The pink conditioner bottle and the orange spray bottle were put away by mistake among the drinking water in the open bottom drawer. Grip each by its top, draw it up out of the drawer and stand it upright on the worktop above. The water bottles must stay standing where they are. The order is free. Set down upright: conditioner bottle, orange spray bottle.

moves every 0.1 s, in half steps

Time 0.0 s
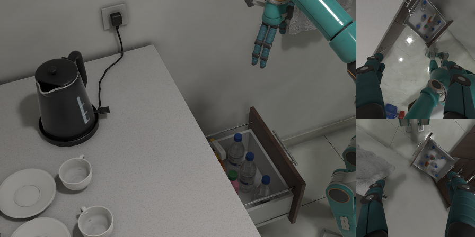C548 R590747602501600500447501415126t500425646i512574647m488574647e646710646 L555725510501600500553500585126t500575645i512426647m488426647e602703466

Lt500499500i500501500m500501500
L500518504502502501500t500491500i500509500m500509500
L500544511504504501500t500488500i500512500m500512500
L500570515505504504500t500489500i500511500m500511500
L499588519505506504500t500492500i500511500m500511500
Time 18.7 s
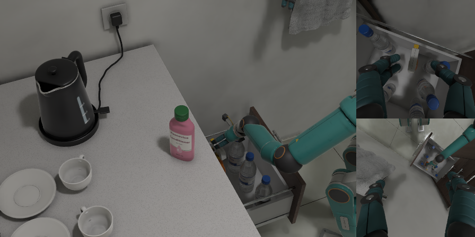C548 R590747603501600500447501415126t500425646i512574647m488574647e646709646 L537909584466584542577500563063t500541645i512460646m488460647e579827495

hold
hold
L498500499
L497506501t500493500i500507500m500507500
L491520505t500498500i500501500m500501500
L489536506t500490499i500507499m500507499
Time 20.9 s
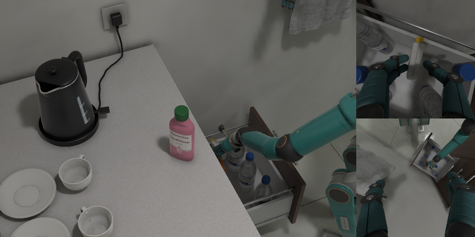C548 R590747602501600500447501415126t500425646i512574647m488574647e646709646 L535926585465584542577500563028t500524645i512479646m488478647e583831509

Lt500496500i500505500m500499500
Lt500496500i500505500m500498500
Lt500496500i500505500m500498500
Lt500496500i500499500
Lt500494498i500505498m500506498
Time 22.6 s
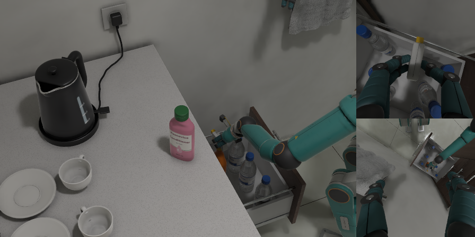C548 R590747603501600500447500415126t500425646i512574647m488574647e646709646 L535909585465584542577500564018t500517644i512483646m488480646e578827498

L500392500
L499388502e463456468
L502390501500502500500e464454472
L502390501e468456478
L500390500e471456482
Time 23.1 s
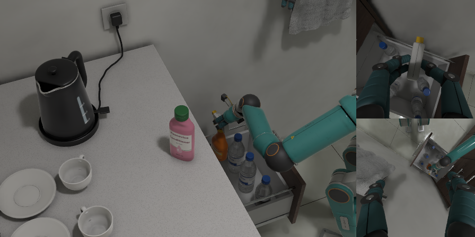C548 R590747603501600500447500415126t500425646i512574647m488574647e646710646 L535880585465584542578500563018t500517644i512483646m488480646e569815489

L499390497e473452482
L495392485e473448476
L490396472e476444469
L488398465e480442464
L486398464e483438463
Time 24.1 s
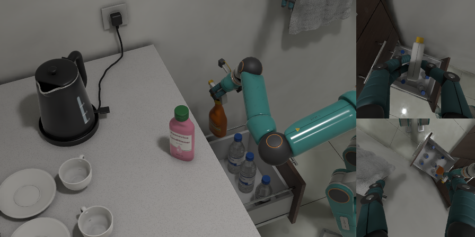C548 R590747603501600500447500415126t500425646i512574647m488574647e646710646 L529824569466584542577500563018t500517644i512483646m488480646e560783471

L484400459
L484400459
L485400457
L483400456
L485402457
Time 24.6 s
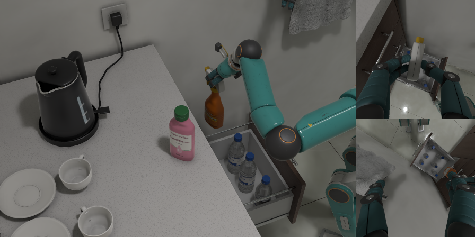C548 R590747602501600500447501415126t500425646i512574647m488574647e646710646 L524797557466584542577500563018t500517644i512483646m488480646e562767463

L484406459
L487414462
L489426468
L491440475
L495466485
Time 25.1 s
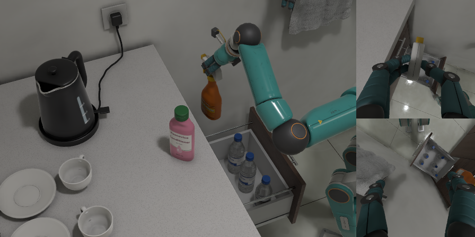C548 R590747602501600500447501415126t500425646i512574647m488574647e646710646 L520775548466584542578500563018t500517644i512483646m488480646e565757460

hold
hold
L500498500
L501494498
L507474494502498501500
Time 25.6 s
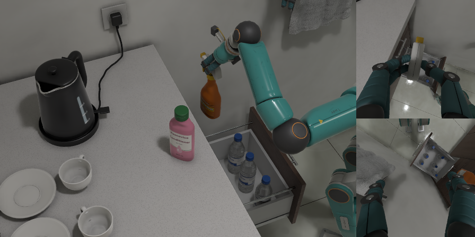C548 R590747603501600500447501415126t500425646i512574647m488574647e646710646 L520774547466584542577500563018t500517644i512483646m488480646e565757459

L513448488502496501500
L518424483499494502500
L513412477499494502500
L503404471500492500500
L488402465501490498500
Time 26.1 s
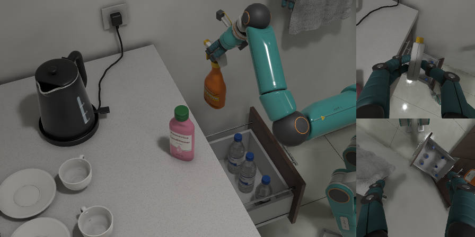C548 R590747603501600500447501415126t500425646i512574647m488574647e646710646 L523754542463583541574500568018t500517644i512483646m488480646e564751462

L466410462500490500500
L445426460498490499500e493464527
L425448461500490500500
L412464460499490502500
L402482465499490502500
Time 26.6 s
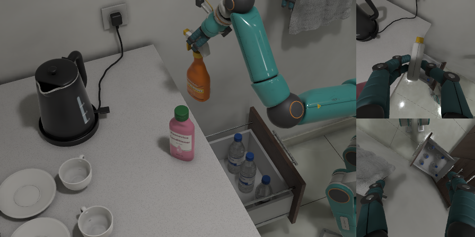C548 R590747602501600500447501415126t500425646i512574647m488574647e646710646 L506737531460584537567499574018t500517644i512483646m488480646e561743472

L401494467499490502500
L409506470501492503500
L421514472500492504500
L437524479499494504500
L456528486499496502500
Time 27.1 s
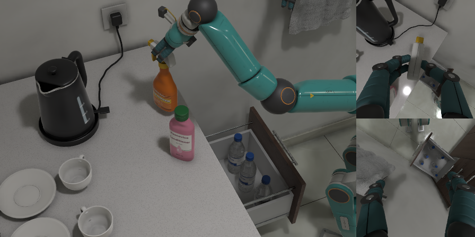C548 R590747602501600500447501415126t500425646i512574647m488574647e646710646 L482740523458584534562500579018t500517644i512483646m488480646e557741481

L476526495
L491520496
L497514497
L498512499
hold
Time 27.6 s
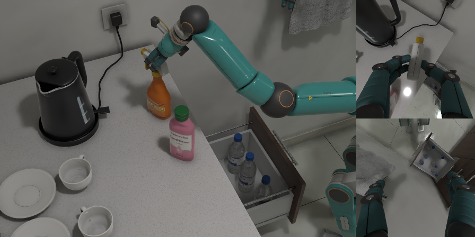C548 R590747602501600500447501415126t500425646i512574647m488574647e646710646 L479746522457584533561500579018t500517644i512483646m488480646e557744479

L502504501
hold
L500504500500498500500
Li500521491m500517494
hold
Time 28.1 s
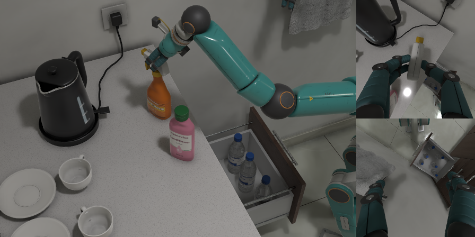C548 R590747603501600500447500415126t500425646i512574647m488574647e646710646 L479746522456583533560500580018t500517644i512483646m488480646e557744479

L497506501t500483493i500516494m500513496
Lt500494498i500506498m500505499
Lt500501500i500499500m500499500
Lt500502500i500498500m500498500
Lt500503500i500497500m500497500
Lt500504500i500496500m500496500
Lt500512500i500487500m500489500
Li500489500
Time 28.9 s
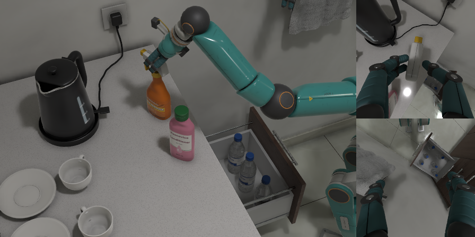C548 R590747602501600500447501415126t500425646i512574647m488574647e646710646 L479746522456584533560500580032t500524645i512476646m488474646e557745479

Lm500494500
Lm500499500
L500500500
hold
hold
L503482499t500510500i500491500m500491500
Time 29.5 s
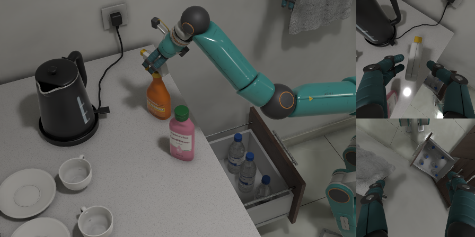C548 R590747602501600500447501415126t500425646i512574647m488574647e646710646 L479746522456584533560500580047t500532645i512468646m488468646e557745479

L506462496t500518500i500483500m500483500
L509444493t500518500i500483500m500483500
L515436489t500511500
L531440478
L544448466
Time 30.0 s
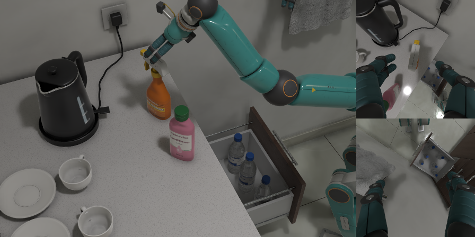C548 R590747603501600500447501415126t500425646i512574647m488574647e646710646 L484731518456584533560500580083t500551645i512451647m488451646e558736483

L554464457
L554482457i500499500
L547492465e524502447
L536496474
L521498485
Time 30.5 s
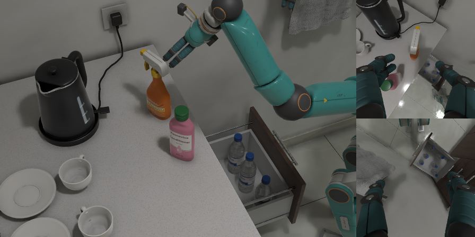C548 R590747603501600500447500415126t500425646i512574647m488574647e646710646 L496726509456583533560500580084t500551645i512450647m488450646e564736470

hold
hold
hold
hold
hold
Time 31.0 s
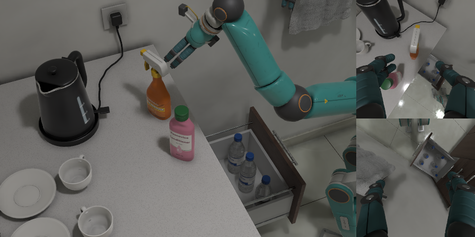C548 R590747602501600500447500415126t500425646i512574647m488574647e646710646 L497726508456584533560500580084t500551645i512450647m488450646e564736469

hold
hold
hold
hold
hold
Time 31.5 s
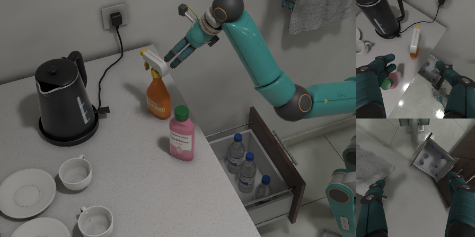C548 R590747602501600500447501415126t500425646i512574647m488574647e646710646 L497726508456584533560500580084t500551645i512450647m488450646e564736469

done
